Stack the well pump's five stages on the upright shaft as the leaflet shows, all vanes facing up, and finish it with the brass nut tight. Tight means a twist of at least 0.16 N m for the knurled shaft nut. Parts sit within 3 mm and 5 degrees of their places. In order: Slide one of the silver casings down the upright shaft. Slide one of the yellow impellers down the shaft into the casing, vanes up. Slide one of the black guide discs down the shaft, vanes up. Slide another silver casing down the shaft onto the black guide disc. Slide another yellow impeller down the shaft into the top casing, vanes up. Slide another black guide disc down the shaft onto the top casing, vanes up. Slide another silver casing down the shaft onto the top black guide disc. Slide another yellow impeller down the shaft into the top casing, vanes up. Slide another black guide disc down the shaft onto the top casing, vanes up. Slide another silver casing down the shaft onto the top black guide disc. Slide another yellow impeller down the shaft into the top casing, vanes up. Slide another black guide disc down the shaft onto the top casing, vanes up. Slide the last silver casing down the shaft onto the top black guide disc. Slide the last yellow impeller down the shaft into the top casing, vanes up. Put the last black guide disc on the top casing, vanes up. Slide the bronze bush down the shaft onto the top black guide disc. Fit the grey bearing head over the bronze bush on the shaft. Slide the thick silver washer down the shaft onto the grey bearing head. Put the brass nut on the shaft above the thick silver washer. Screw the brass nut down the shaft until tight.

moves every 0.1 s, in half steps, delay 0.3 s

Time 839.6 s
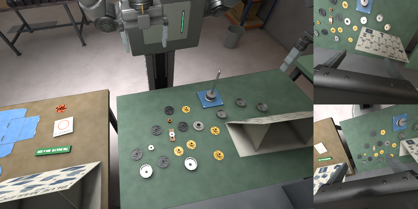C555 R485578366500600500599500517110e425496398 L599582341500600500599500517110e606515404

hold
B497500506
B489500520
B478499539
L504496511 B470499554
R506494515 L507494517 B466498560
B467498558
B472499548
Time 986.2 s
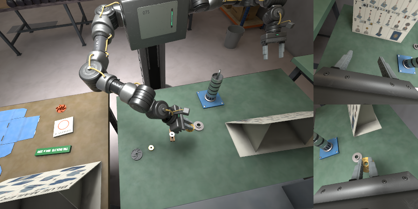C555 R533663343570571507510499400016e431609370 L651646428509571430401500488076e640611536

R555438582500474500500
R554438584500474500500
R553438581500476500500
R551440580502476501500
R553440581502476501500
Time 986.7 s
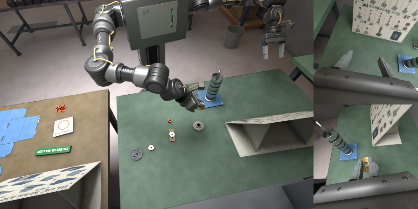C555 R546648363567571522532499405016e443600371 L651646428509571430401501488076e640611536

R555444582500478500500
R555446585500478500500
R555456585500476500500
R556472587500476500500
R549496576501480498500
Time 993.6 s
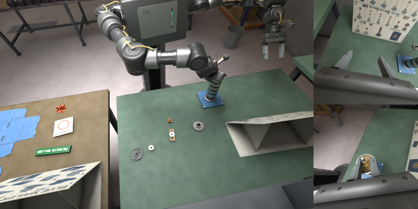C555 R572651403554571546564500423023e472600380 L651646428509570430401500488076e640611536

R480472483500510500500
R465460469500520500500
R457462456500530500500
R452474448500536500500e426510475
R449488442500538500500e428522476
R445504437500538500500e423526480
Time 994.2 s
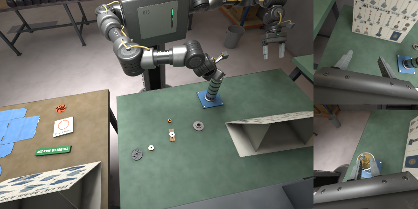C555 R568645399558571540557500418023e463598376 L651646428509570430401500488076e640611536

R440514431500538500500
R434520425500538500500
R429526422500540500500
R428530423500540500500
R427532425500538500500
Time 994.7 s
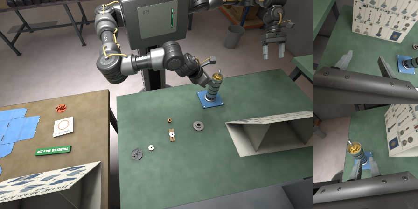C555 R554645383568571519527500404023e444604371 L651646428509570430401500488076e640611536

R424534426500538500500
R421534426500540500500
R417534429500540500500
R415534432500540500500
R412536437500538500500
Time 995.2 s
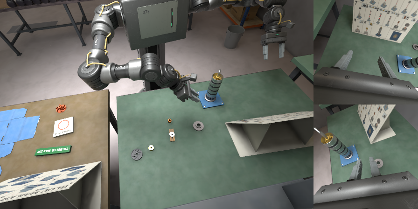C555 R536652364571571495493500400023e424611371 L651646428509570430401500488076e640611536

R410534441500538500500
R406536443500540500500
R405536445500540500500
R402538450499538502500
R398536452499538502500
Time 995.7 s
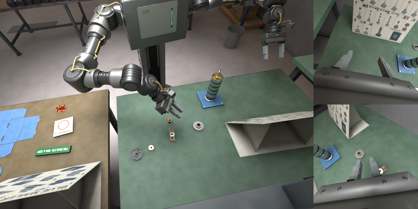C555 R514661348565570472460500408023e405617374 L651646428509570430401500488076e640611536

R396536455500536500500
R395538457500536500500e434508529
R394538459500536500500
R394538461500536500500
R399540465500538500500
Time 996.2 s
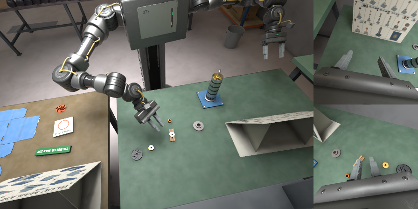C555 R489670336552571452432500426023e389621381 L651646428509570430401500488076e640611536

R409544468500540500500
R428544471500536500500
R456544477499530502500
R477534483499520502500
R494518494500510500500
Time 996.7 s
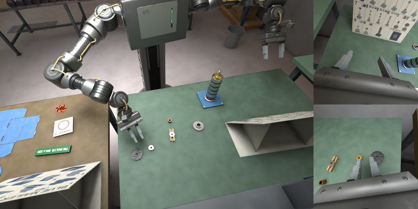C555 R464680327534571438412501452023e378624388 L651646428509570430401500488076e640611536

hold
hold
hold
R504510490500500500540
R507520481499500502540
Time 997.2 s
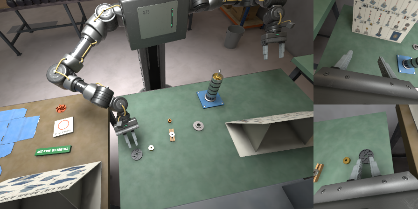C555 R460686324527571434407500463023e380627388 L651646428509570430401500488076e640611536

R509526478499500502540
R508524479500500500540
R507520481500500500529
R505516484
R506512487
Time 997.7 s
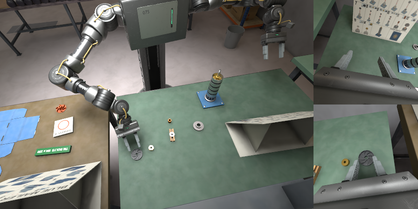C555 R461690321526571434407500463055e383629387 L651646428509570430401500488076e640611536

R505512489
R506514487
R504516486
R504510490
hold
